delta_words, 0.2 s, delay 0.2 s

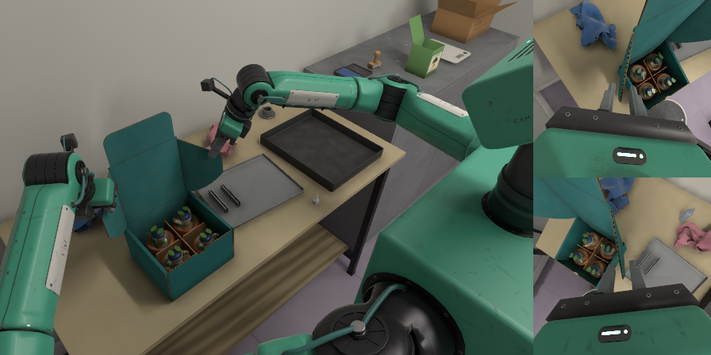R -104 626 785, -47 88 1, 8 4 100, 26. L -321 627 574, 0 88 47, 100 -4 7, 25. Base. Camera 906, 3 68 74, 100 -4 0

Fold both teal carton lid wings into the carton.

R left 10 down 20 tipaway 0 L down 19 away 10 tipaway 0 B500500500
